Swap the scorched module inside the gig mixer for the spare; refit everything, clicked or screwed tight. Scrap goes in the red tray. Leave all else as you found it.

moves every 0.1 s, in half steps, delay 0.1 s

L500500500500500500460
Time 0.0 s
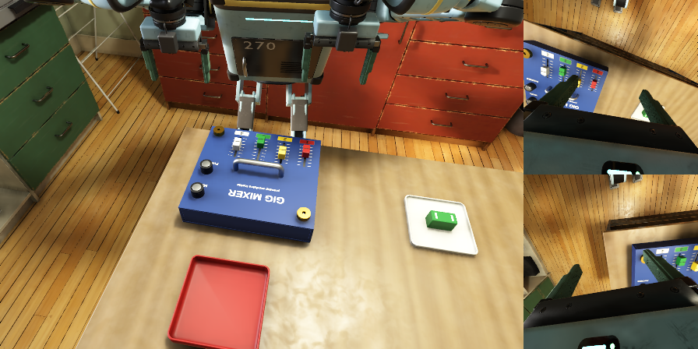C549 R456608416500600501600500493110e387566445 L540597398499600500600501493110e614560411

L493508491500502500460
L484522477500504500460
L476546466500506500460
L473572460500508500463
L471586458500510500500
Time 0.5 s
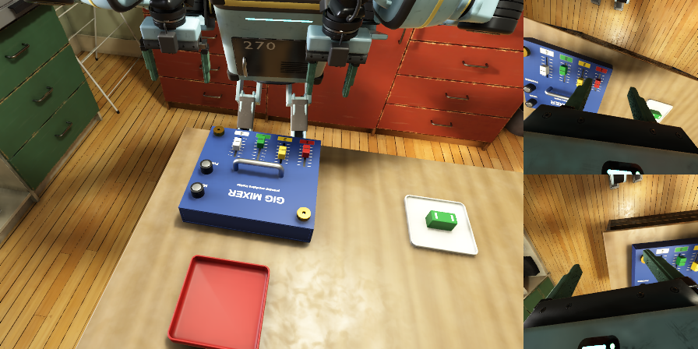C549 R456608416500600501600500493110e387566445 L536604393499600500599501490057e612562409

L469590460500512500500e468542476
L471572462500510500500
L474548466500506500500
L484524477498504500500
hold
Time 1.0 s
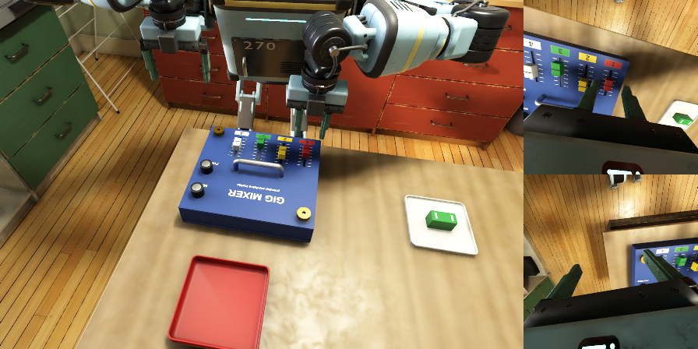C549 R456608416500600501600500493110e387566445 L529623383500600501598500482042e604573403

hold
hold
L500500500
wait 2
L498520494502500500500
L497540488504502502500
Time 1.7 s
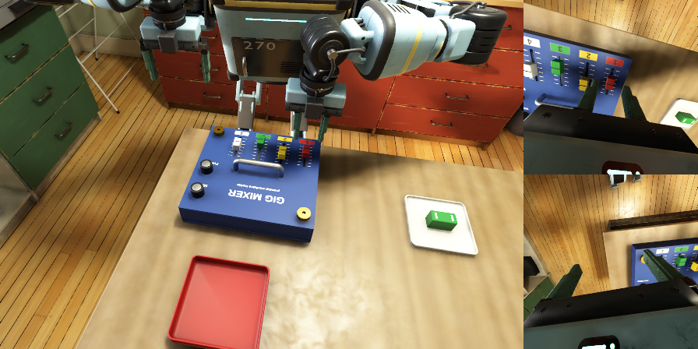C549 R456608416500600501600500493110e387566445 L528623382500600500598500481042e603573402

L497548490
L498540494
L498524500
hold
L500500500
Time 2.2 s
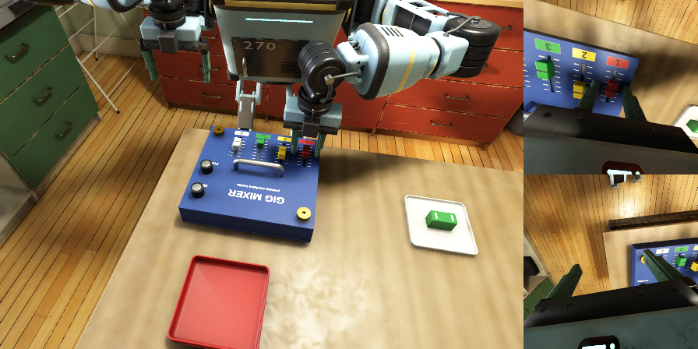C549 R456608416500600501600500493110e387566445 L528633380499600501598501480042e602579401

hold
L500500500500500500460
L500500500500500500460
L500500500500500500460
L500500500500500500473
hold
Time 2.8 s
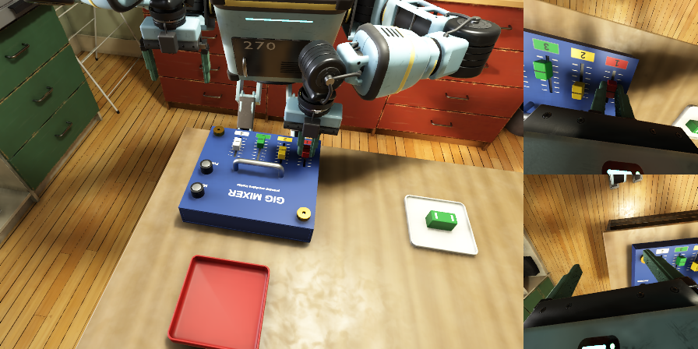C549 R456607416500600501600500493110e387566445 L528633380499600501598501480015e603579401

hold
L498498500
L498492500
L498484500
L496476500
L498474502
Le500486504
hold
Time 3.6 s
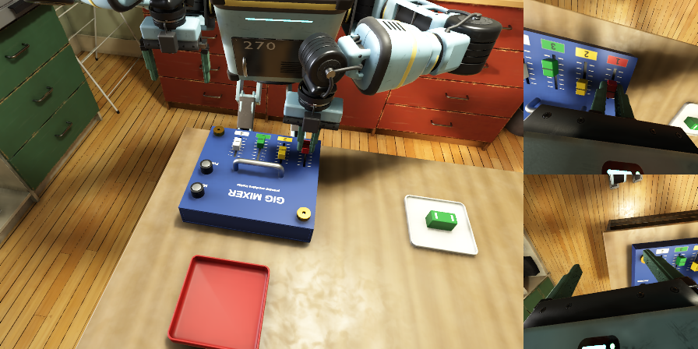C549 R456607416500600501600500493110e387566445 L528629380499600501598501480015e602577401

hold
hold
L502478498
L506456498
L526450494
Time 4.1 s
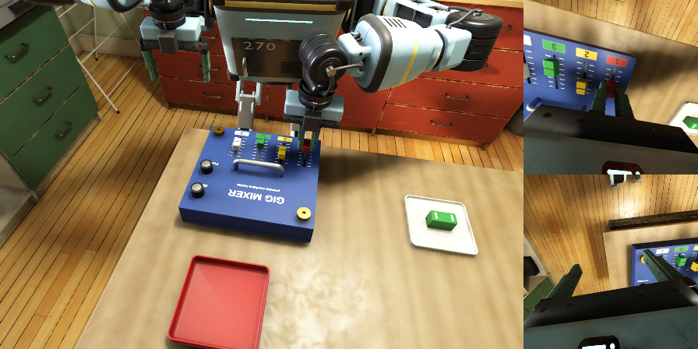C549 R456608416500600501600500493110e387567445 L528627380499600501598501480015e602575402

L551464489
L571498485
L579534481
L569568483e557536518
L551586488498500500500e541540515
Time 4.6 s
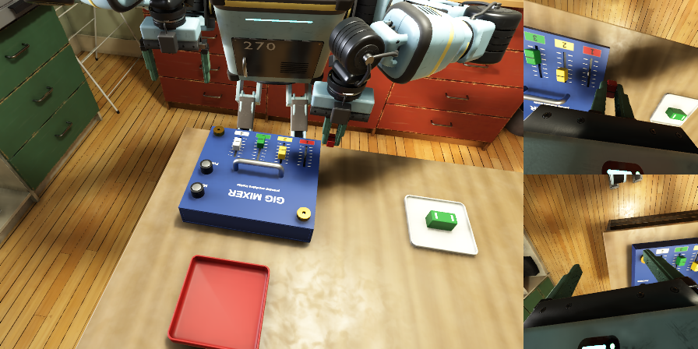C549 R456608416500600501600500493110e387567445 L542623377499600501598501480015e614575406

L533594492e527538510
L518590495e512540503
L508568499
L502544500
L498520500
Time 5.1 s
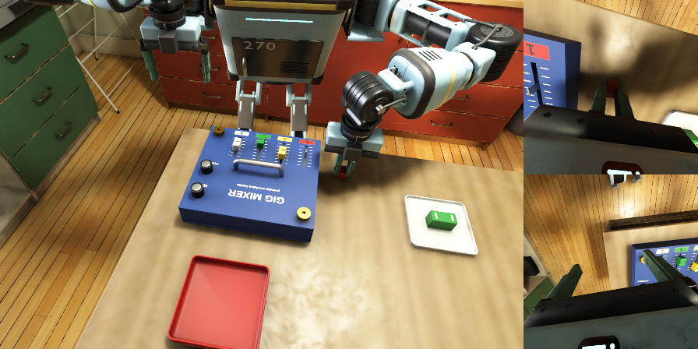C549 R456608416500600501600500493110e387566445 L551647375499600500598501480015e621587408

hold
L500502500
hold
L500502500500500500527
hold
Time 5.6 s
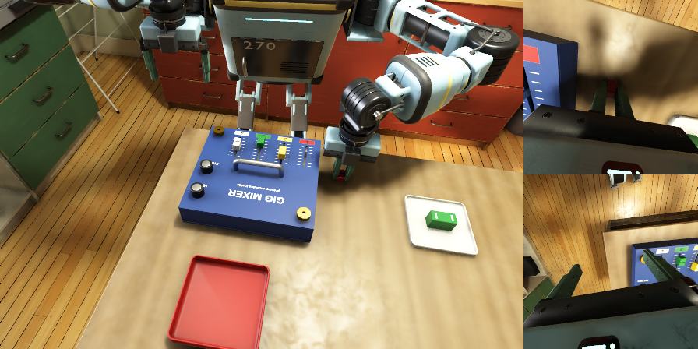C549 R456608416500600501600500493110e387566445 L550648375499600500598501480016e621587408

hold
hold
L500496500
L500478500
L500454500
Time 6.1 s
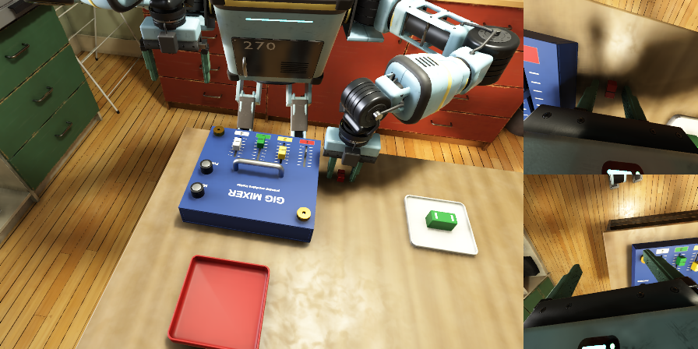C549 R456608416500600501600500493110e387566445 L551648375499600500598501480042e620587408

L494428502
L486410501e488456497
L464410503e469452488
L441420508e451456483
L417446510e432466475
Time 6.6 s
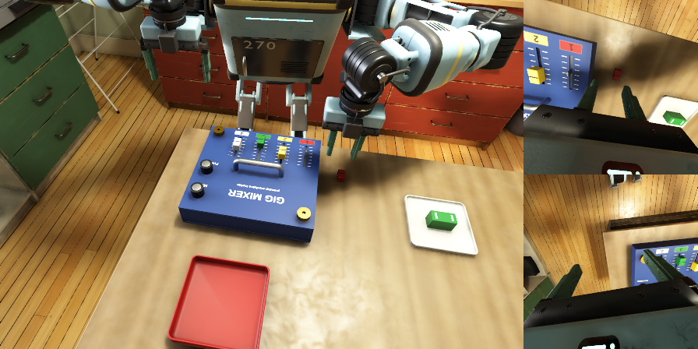C549 R456607416500600501600500493110e387566445 L543625376499600500598501480042e614576406

L403472511e418478472
L397492511
L401508509
L421514509
L443512506
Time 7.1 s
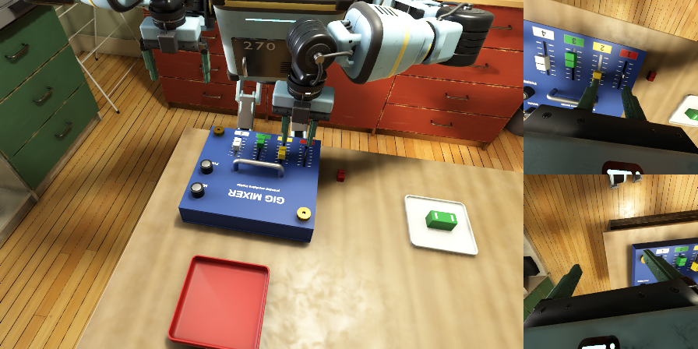C549 R456608416500600501600500493110e387566445 L519623378499600501598501480042e596573401

L472506502
hold
hold
hold
L500500500
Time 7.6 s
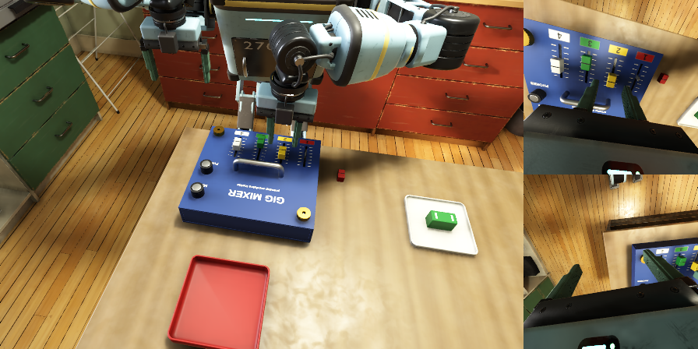C549 R456608416500600501600500493110e387566445 L514624379499600500598501480042e589574399

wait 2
L500518500500502500500
L500538500
L500544500e500514496
L500538500
L500522500
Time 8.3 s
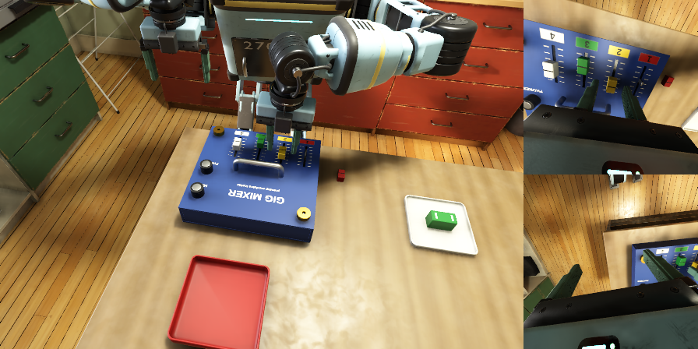C549 R456608416500600501600500493110e387566445 L514630379499600500598501479042e589577399

hold
hold
hold
L500500500500500500460
L500500500500500500460
L500500500500500500460
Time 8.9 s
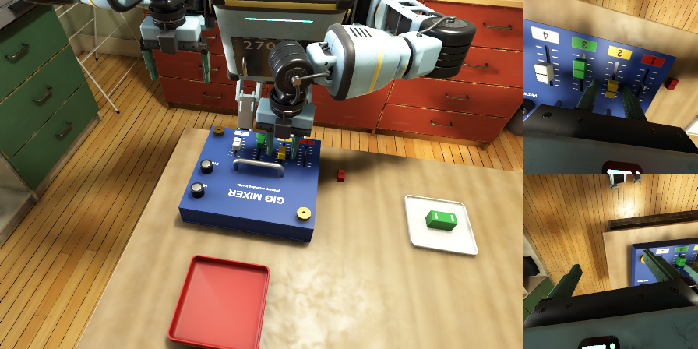C549 R456608416500600501600500493110e387566445 L514633379499600500598501479032e589578399

hold
hold
hold
L498496502
L498488502
L498480502
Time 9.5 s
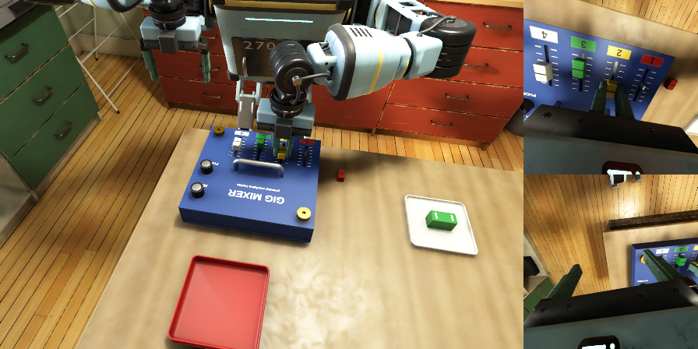C549 R456608416500600501600500493110e387566445 L514633379499600500598501480015e590578399

L498474502
L498486500
L500494498
hold
hold
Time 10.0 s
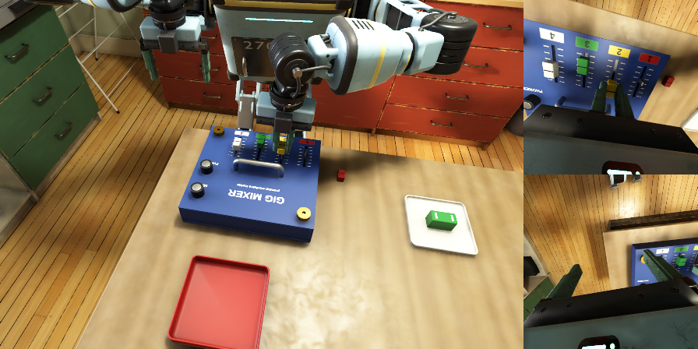C549 R456608416500600501600500493110e387566445 L514629379499600500598501479015e589576399

hold
L502476500
L508452495
L529440480
L557448464
L578470449e549488511
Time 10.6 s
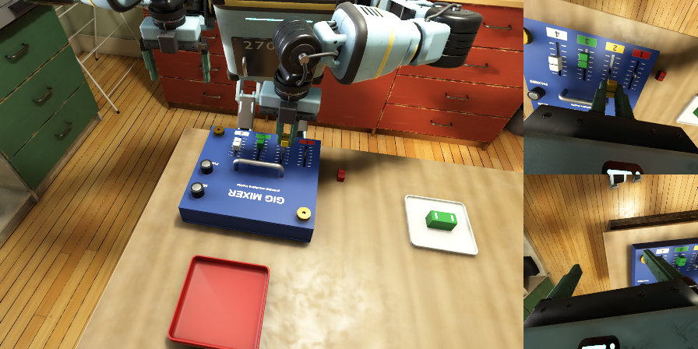C549 R456608416501600501600500493110e387566445 L518619376499600500598501479015e594572400

L586498444e555502512
L584526444e551516510
L578550449500500498500
L565574458
L550588467500500500500
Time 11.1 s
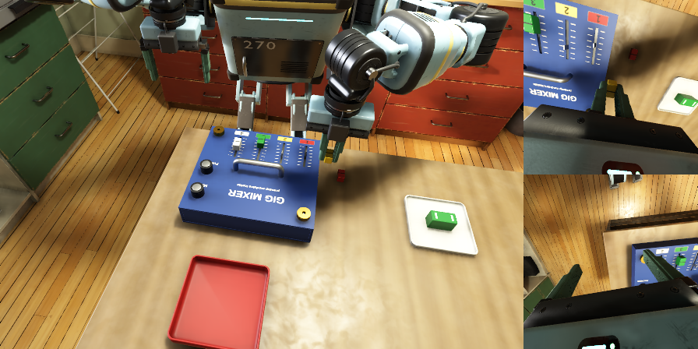C549 R456607416500600501600500493110e387566445 L538622363499600501598501479015e605575403

L534596478
L519594487e508542499
L508572495e502528498
L502546498
L500522502
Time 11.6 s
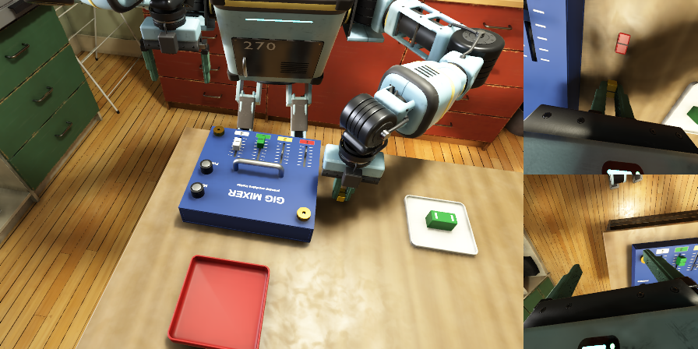C549 R456608416500600501600500493110e387567445 L547647357499600501598501479015e609587403

hold
hold
hold
L500502500502500500527
hold
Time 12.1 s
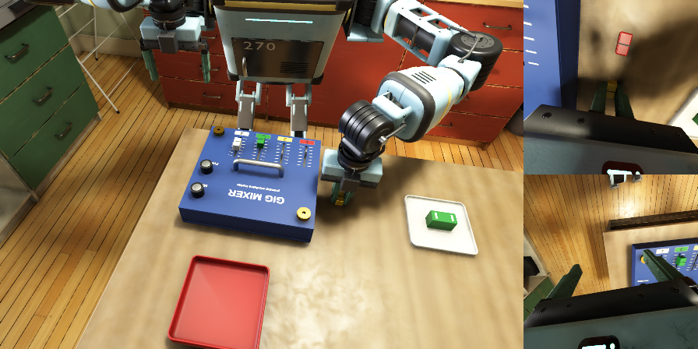C549 R456608416500600501600500493110e387567445 L547648358499600501598501479025e610588403

L500500500500500500500
hold
R500496502 L500488500
R498490504 L500470500
R493502512 L498446500
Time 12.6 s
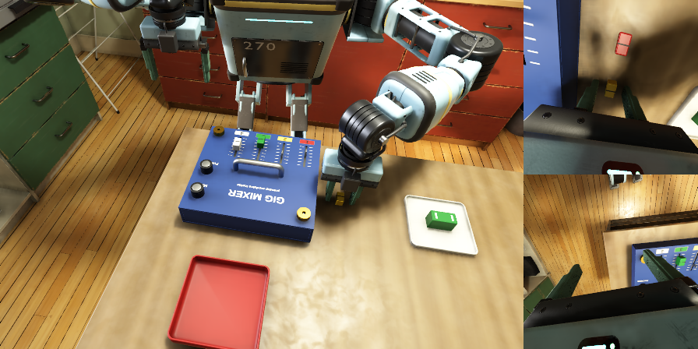C549 R456607416500600501600500493110e387566445 L547646358499600501598501479042e610587403

R486534523 L494424504
R482548529 L483414511e488454499
R482540529 L468414522
R488524521 L452426533
L435446544
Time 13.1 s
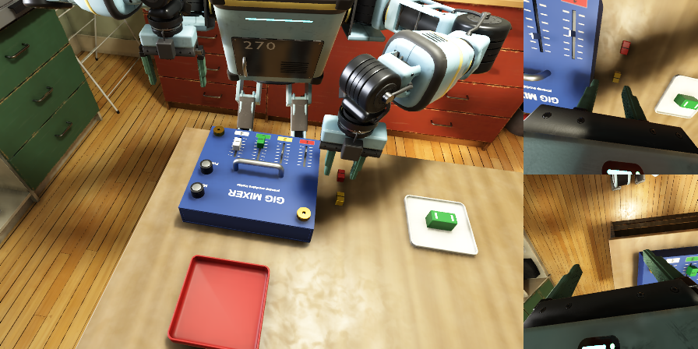C549 R453615422500600501600500493110e383571450 L542626361499600501598501479042e608578403

L424466551
L420484555e451480491
L418496556
R498500500 L416504556
L418512554500500500500
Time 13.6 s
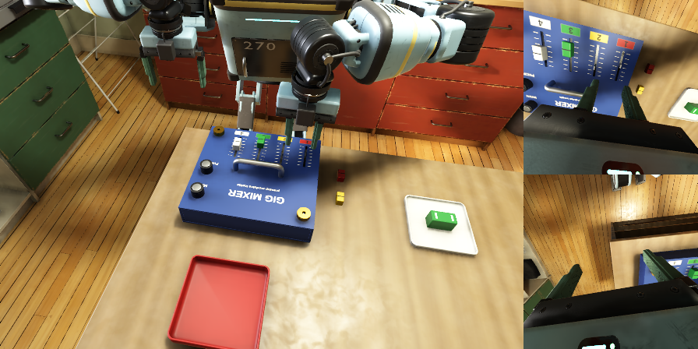C549 R453615423500600501600500493110e382572451 L521620375499600501598501479042e596572401

L420516553
L431516547
L449514535e460496499
L471508520500498500500e472496500
L489502507
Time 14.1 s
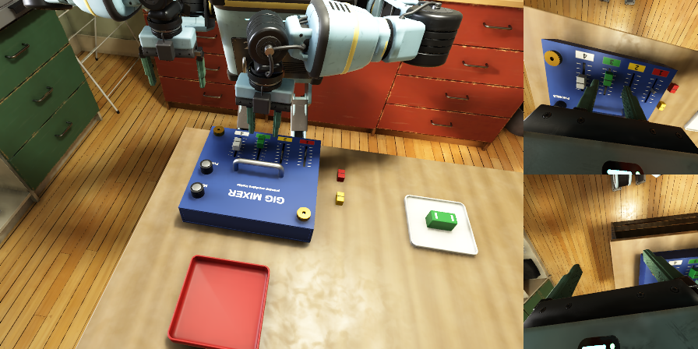C549 R452615423500600501600500493110e382572451 L503624387500600501598501479042e580572399

L498502502
hold
hold
hold
L500518500
L500538498500502502500
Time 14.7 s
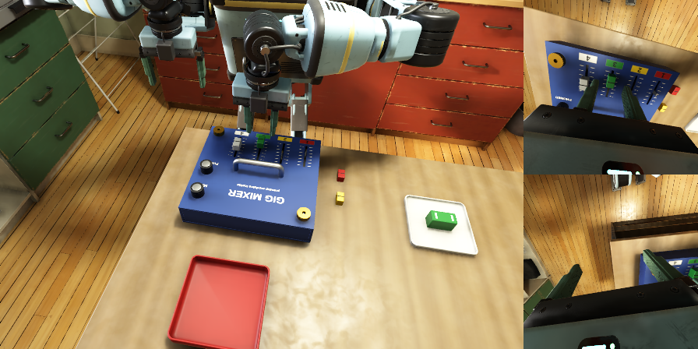C549 R452615423500600501600500493110e382572451 L502624388499600501598501480042e579573399

L500544498
L500538500
L498522500
hold
L500500500
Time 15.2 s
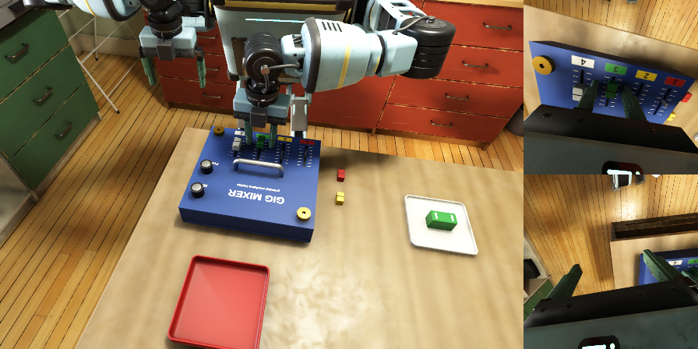C549 R452615423500600501600500493110e382572451 L502633388499600501598501479042e580578398

hold
L500500500500500500460
L500500500500500500460
L500500500500500500465
hold
R500500500
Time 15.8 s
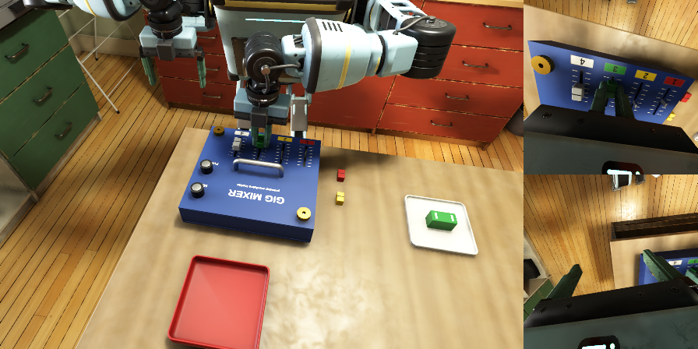C549 R452615423500600501600500493110e382572451 L503633388499600501598501479015e580578398

hold
L498498502
L498492502
L498484502
L498478502
L498472500
L498488500
hold
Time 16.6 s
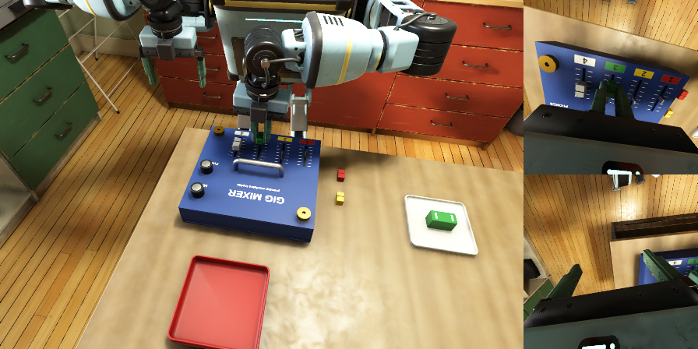C549 R452615423500600501600500493110e382572451 L502629388499600501598502479015e579576398

hold
L502500500
L502496500
L502482500
L508466499e508476505
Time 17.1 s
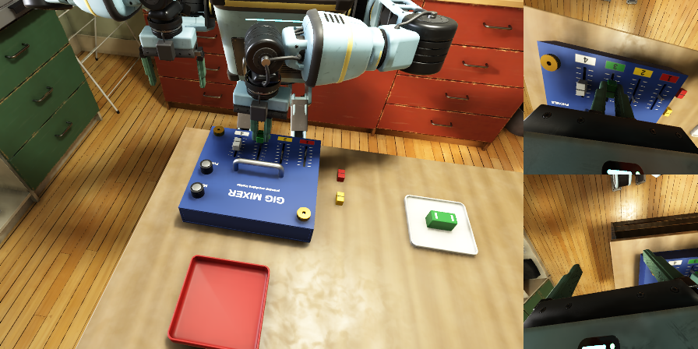C549 R452615423500600501600500493110e382572451 L502627388499600501598502479015e580575399

L536460497e534472506
L567464495
L591478490
L601492489
L603504489
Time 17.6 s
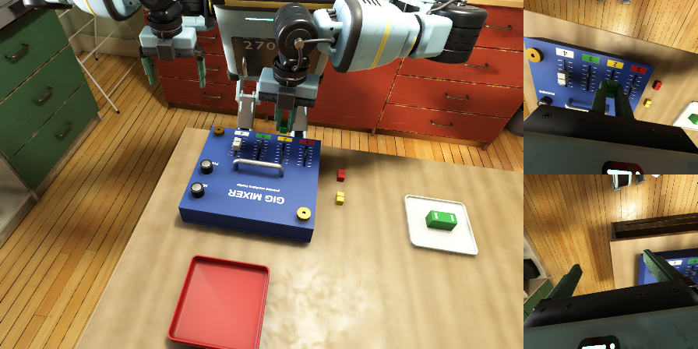C549 R452615423500600501600500493110e382571451 L518620386498600500598502479015e592571400

L603510489e592506526
L601518489
L601524489
L599532491
L595540491
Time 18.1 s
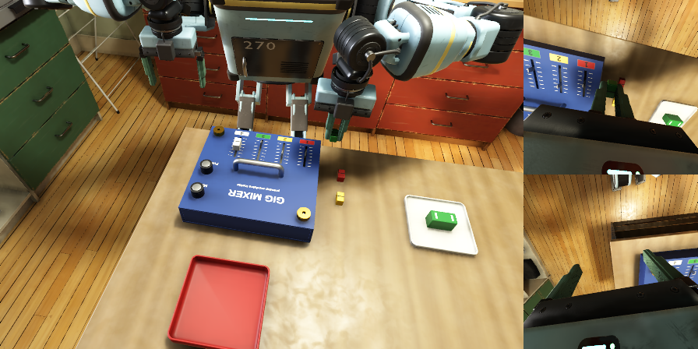C549 R452615423500600501600500493110e382571451 L548626383498600501598502479015e621577410

L587550490e567528541
L579562489e556526538
L561572492
L540576497
L518562497498500500500
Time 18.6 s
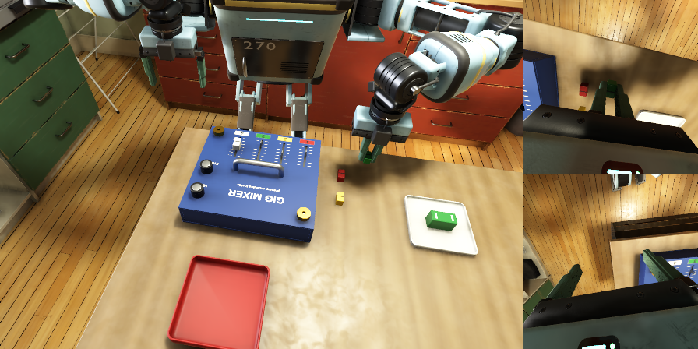C549 R452615423500600501600500493110e382572451 L566641381499600501598501479015e634584417

L506542498
L500520500
hold
hold
L500500500
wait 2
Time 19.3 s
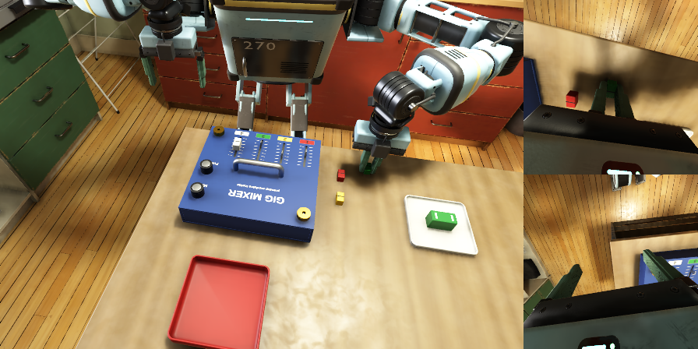C549 R452615423500600501600500493110e382572451 L568648380499600500598501479015e635588419

hold
R500500500500500500460 L500500500500500500527
R500500500500500500460
R500500500500500500460
R500500500500500500460
R500500500500500500466
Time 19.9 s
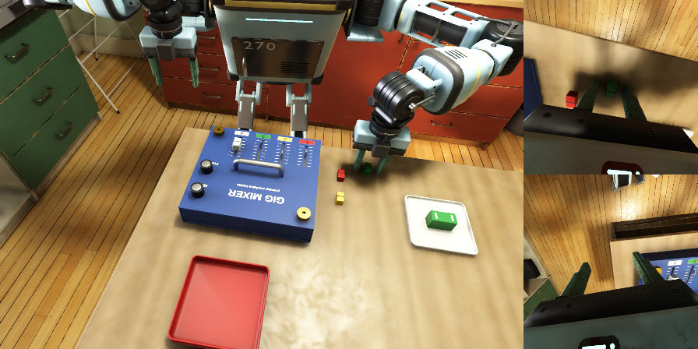C549 R452615423500600501600500493069e382572451 L568648380499600500598501479042e636588419

hold
hold
hold
R506500494 L500492500
R519502481500502500500 L500472500
R535504464500504500500 L498448500
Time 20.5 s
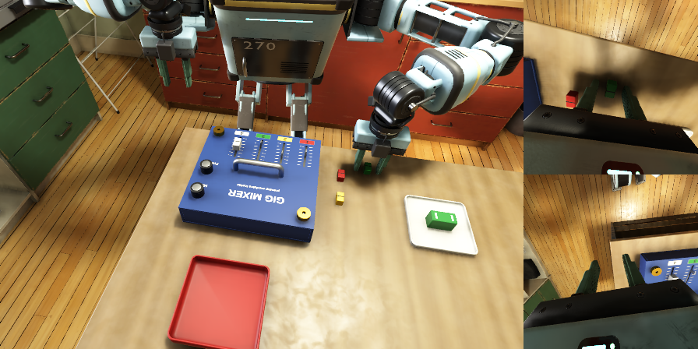C549 R453615422500600501600500493042e383571450 L568648380499600500598501479042e636588419

R554510448500506500500 L500424500
R564514438500506500500 L498408500
R569520435500506500500e565490428 L498400502e490454501
R569522433500508500500 L496406504e490452499
R569522433500508500500 L494426506
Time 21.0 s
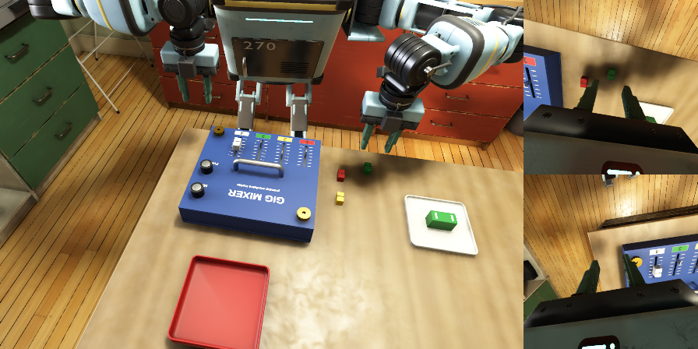C549 R467618408500600501599500488042e395569434 L567627381499600500598501479042e635579419

R569520433500506500500 L492454503
R569518433500506500500 L496480502
R562514438500506500500
R547506453498506498500
R530502472498504498500
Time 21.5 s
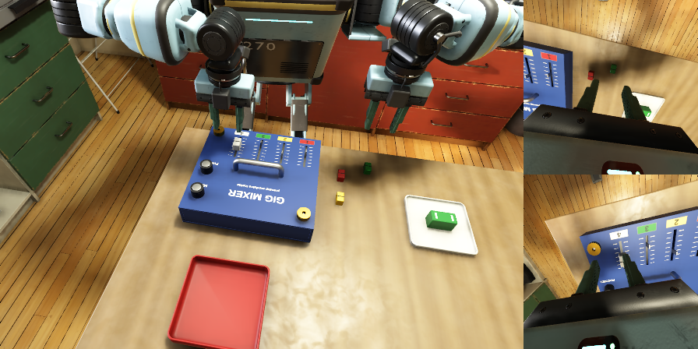C549 R486624389499600503598501481042e417571417 L566615381499600500598501479042e633574419

R513500487
hold
hold
hold
hold
R498518500500498500500e498504500
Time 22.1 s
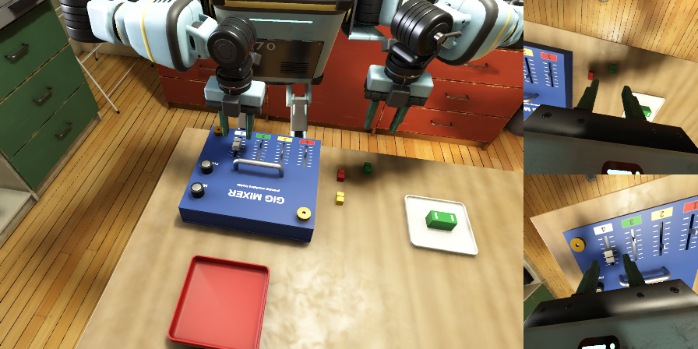C549 R489624386500600502598500480042e419571416 L566616381499600500598501479042e633574419

R498534500500498498500e494512500
R498540502e496518498
R498536502e498514498
R500522500500498500500e500510498
hold
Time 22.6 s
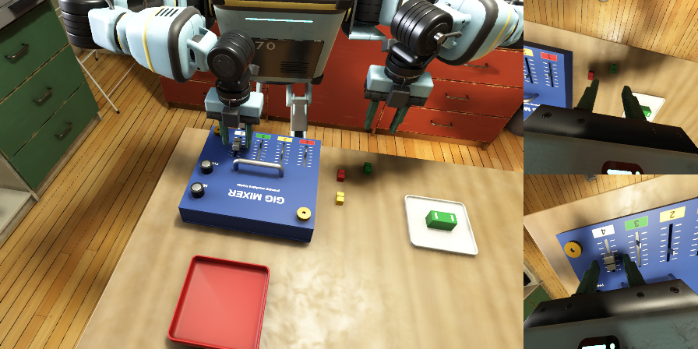C549 R488632386501600502598499481042e418574416 L566616381499600500598501479042e633574419

hold
hold
R500500500500500500460
R500500500500500500460
R500500500500500500462
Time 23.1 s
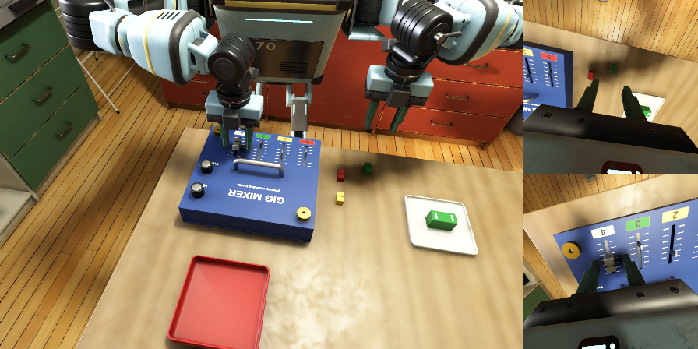C549 R488632386501600502598499482038e418574416 L566616381499600500598501479042e633574419

hold
hold
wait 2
R500494500
R500486500
R502478500
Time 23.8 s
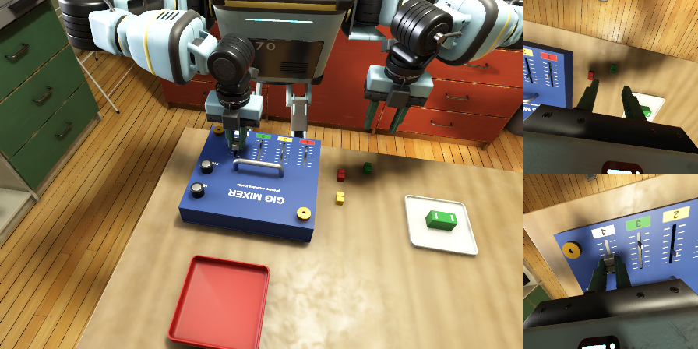C549 R488632386501600502598499482015e418574416 L566616381499600500598501479042e633574419

R502474500
R500490500
hold
hold
hold
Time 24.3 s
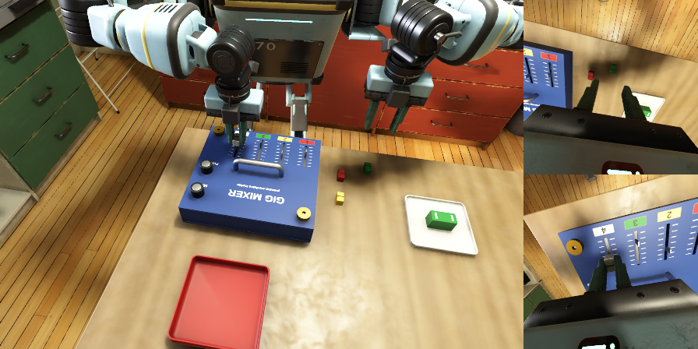C549 R488629386501600502598499482015e418573416 L566616381499600500598501479042e633574419

R498476502
R492452499
R470438498
R440438496
R414460492e445486536
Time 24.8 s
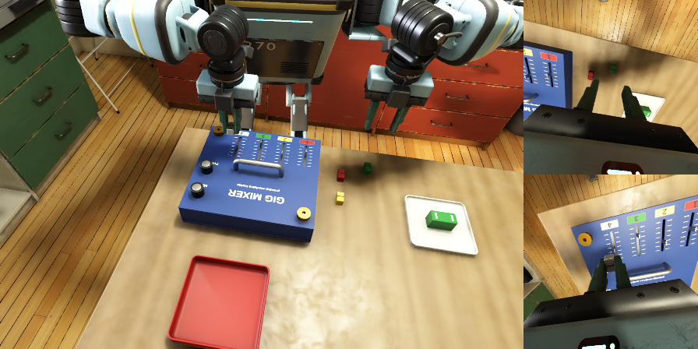C549 R482617386501600502598499482015e413568420 L566616381499600500598501479042e633574419

R402494491e435504542
R406532493e439522538
R418562494
R438582494
R456594495
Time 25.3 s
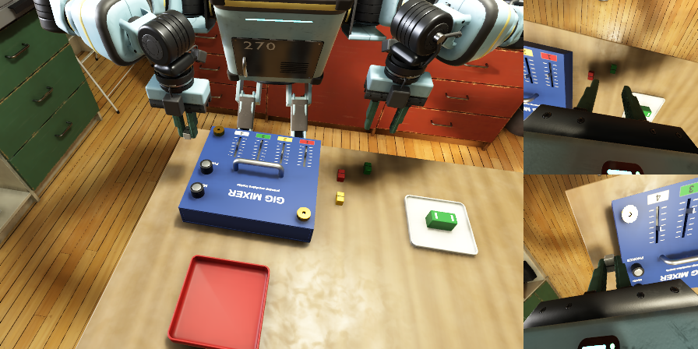C549 R460624384502600502598499482015e400572428 L566616381499600500598501479042e633574419

R474596498
R486592499
R494570500e500522498
R498546500e500514498
R502520500500500500500e500510498
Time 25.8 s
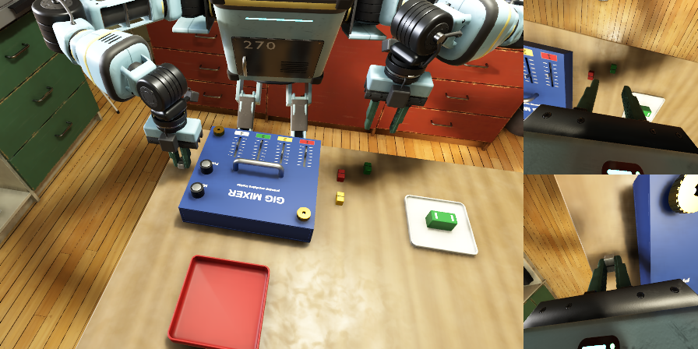C549 R455647384501600502598499482015e395584430 L566615381499600500598501479042e633574419

R502508502e502504498
Re500500500
R500504500
hold
R500500498500500500500
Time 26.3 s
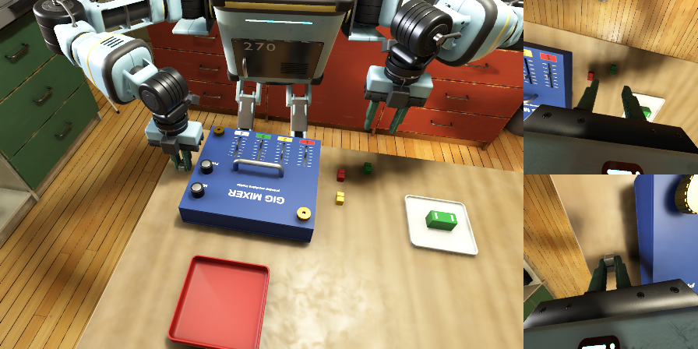C549 R455648384501600502598499482015e395584430 L566616381499600500598501479042e633575419

hold
hold
hold
R500500500500500500527
hold
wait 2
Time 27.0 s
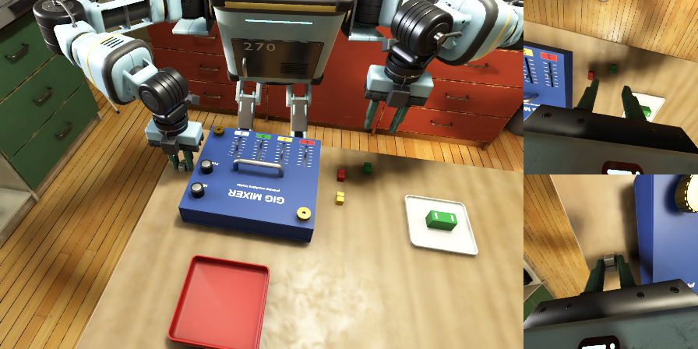C549 R455648384501600502598499482031e396584430 L566616381499600500598501479042e633575419

hold
R500482500
R500460502
R502432500
R504412494
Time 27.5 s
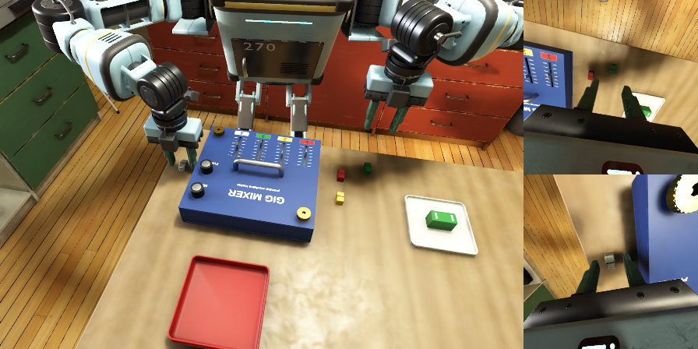C549 R455642384501600502598499482042e395581431 L566616381499600500598501479042e633575419

R517404483
R534410472502502500500e542452473
R553440456
R566478440
R562506446
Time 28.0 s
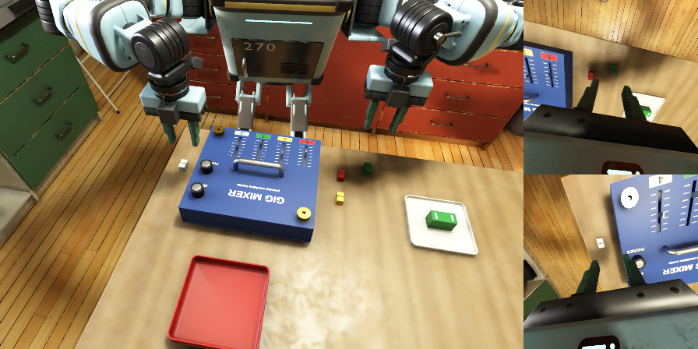C549 R464621376501600503598499481042e408572422 L566616382499600500598501479042e633575419

R545516459
R524512478
R509506493
hold
hold
